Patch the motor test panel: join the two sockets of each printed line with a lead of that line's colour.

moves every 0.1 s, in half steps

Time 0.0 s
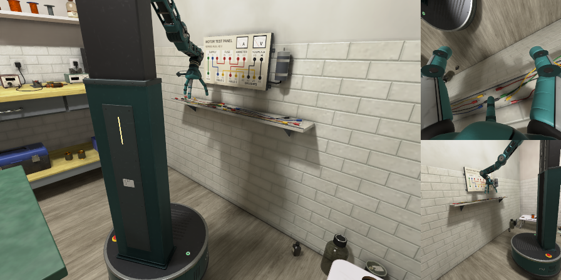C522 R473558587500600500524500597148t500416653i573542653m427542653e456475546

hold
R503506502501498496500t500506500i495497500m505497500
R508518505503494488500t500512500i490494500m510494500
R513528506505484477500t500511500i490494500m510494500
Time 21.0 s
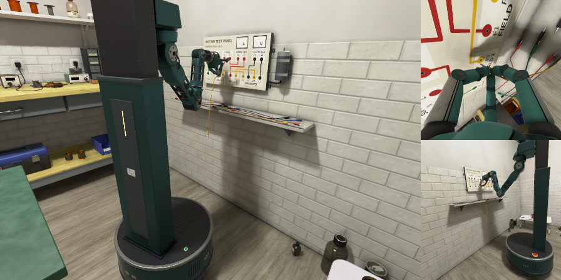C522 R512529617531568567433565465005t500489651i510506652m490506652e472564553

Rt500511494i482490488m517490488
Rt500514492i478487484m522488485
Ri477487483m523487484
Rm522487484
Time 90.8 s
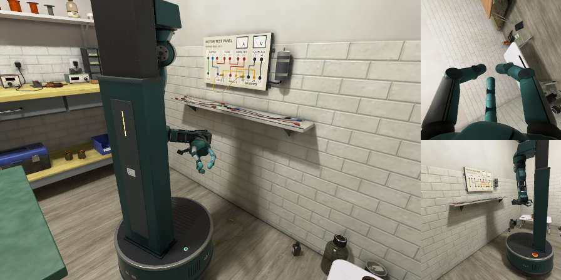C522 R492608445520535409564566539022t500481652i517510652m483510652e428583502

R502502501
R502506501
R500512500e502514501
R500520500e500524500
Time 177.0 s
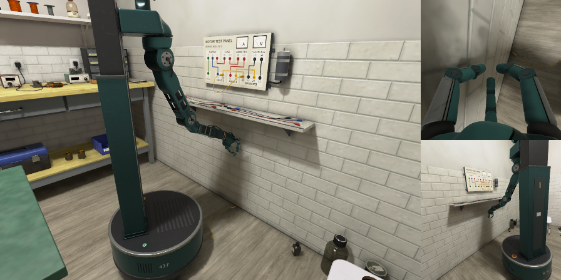C522 R542661595545587518419548466023t500480653i518510652m483510652e465583536

R502548501e505540503
R502552501e507538507
R500552500e507538507
R500546500e503540502
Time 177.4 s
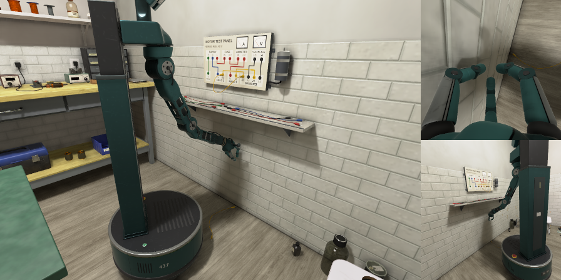C522 R542670595545587518419548466023t500480653i518510652m483510652e466592538

R500540500e499544497
R500542500e501542498
R500542500e499542497
R500540500e499544497
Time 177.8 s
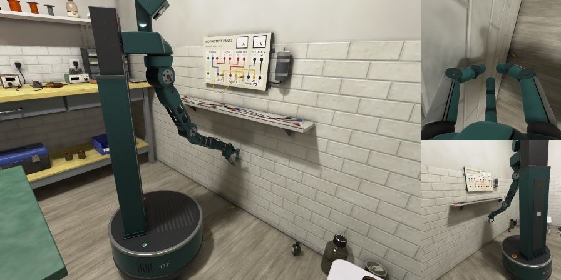C522 R542681595545587518419549466023t500480653i518510652m483510652e466601538

R500544500e501542498
R500546500e502542501
R500542500e499544497
R500542500e501544498
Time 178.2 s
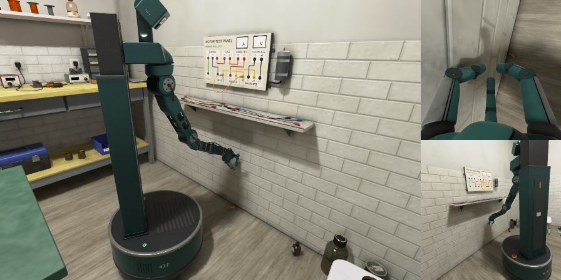C522 R542690595545587518419549466023t500480653i518510652m483510652e466610538

R500542500e501542498
R500540500e499544497
R500544500e500542500
R500544500e500542500
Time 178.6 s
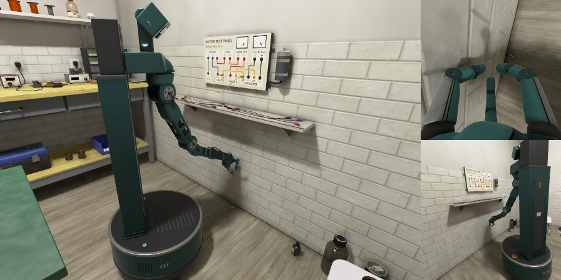C522 R542699595545587518419548466023t500480653i518510652m483510652e466620538

R500544500e502542501
R500542500e500542500
R500540500e499542497
R500540500e499544497
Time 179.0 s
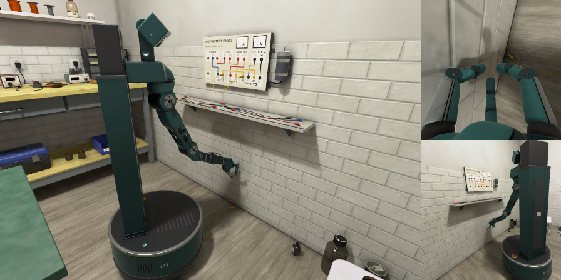C522 R542708595545587518419549466023t500480653i518510652m483510652e466629538

R500544500e500542500
R500544500e502542501
R500542500e500542500
R500542500e500542500
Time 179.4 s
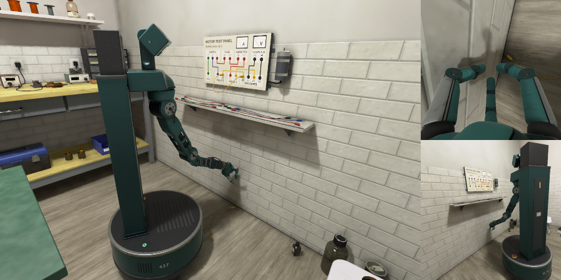C522 R542718595545587518419549466023t500480653i518510652m483510652e466638538

R500540500e499544497
R500540500e499544497
R500544500e500542500
R500544500e500542500
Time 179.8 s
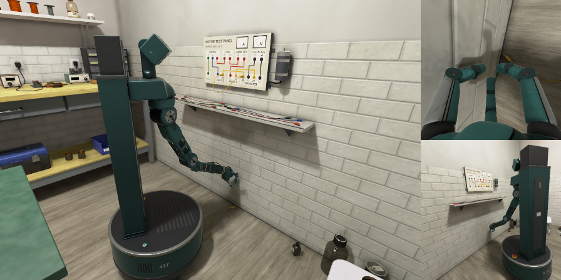C522 R542725595545587518419548466023t500480653i518510652m483510652e466647538

R500542500e500542500
R500542500e500542500
R500542500e500542500
R500542500e500542500
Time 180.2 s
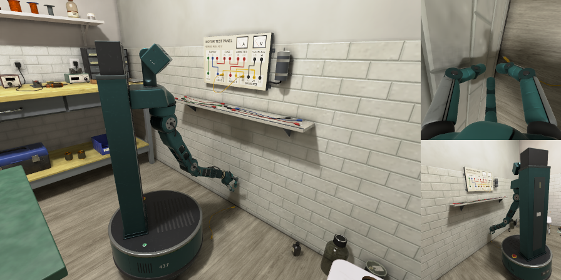C522 R542736595545587518419549466023t500480653i518510652m483510652e466656538

R500540500e499542497
R500542500e501542498
R500540500e499544497
R500536500e494546494
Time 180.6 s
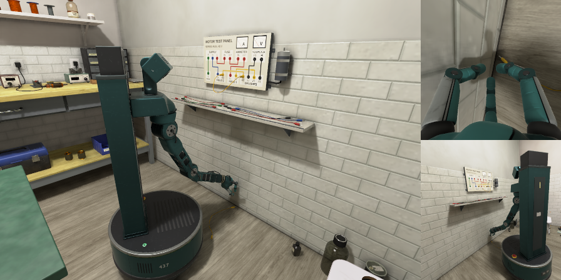C522 R542745595545587518419549466023t500480653i518510652m483510652e466665538

R500528500e492546490
R500522500e494534494
R500514500e499518497
hold
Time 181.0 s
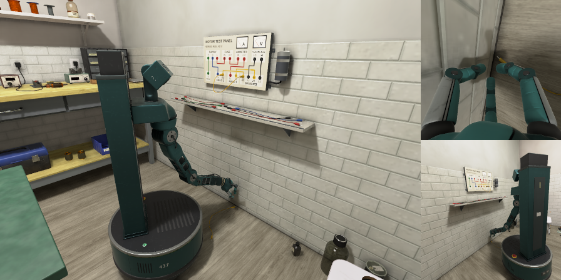C522 R542750595545587518419548466023t500480653i518510652m483510652e465673536

R500502500
hold
hold
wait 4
R500504500e499506497
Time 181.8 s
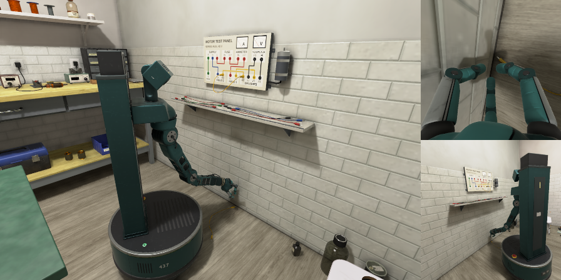C522 R542750595545587518419549466023t500480653i518510652m483510652e465672537

R500516500e499518497
R500532500e498532499
R500546500e503540502
R500556500e507538507
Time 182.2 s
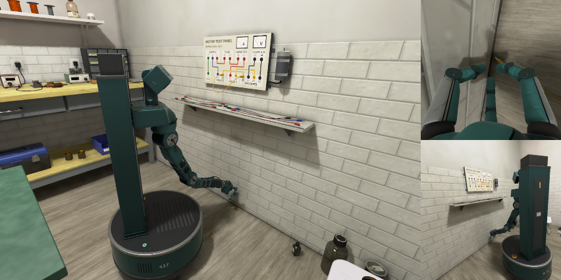C522 R542756595545587518419548466023t500480653i518510652m483510652e466678537

R500552500e506538506
R500544500e503540502
R500540500e500540500
R500542500e502540501
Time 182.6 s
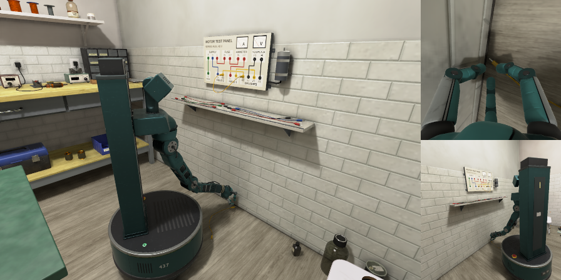C522 R542765595545587518419549466023t500480653i518510652m483510652e466687538

R500540500e499542497
R500528500e492548490
R500514500e492532490
hold
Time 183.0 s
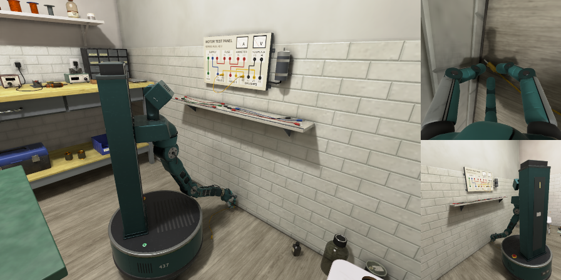C522 R542773595545587518419548466023t500480653i518510652m483510652e465695536

R500498500
hold
hold
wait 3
R501504503500504500500
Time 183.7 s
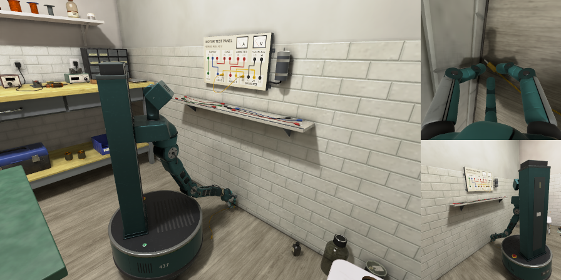C522 R542772595545587518419549466023t500480653i518510652m483510652e465695536

R504508505501508498500
R507510507503510495500
R509508508503510495500
R505504508502506497500
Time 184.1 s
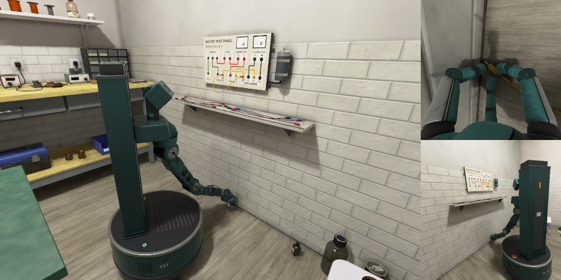C522 R544774596548586517419551472023t500480653i518510652m483510652e469691542

hold
R500500500
hold
hold
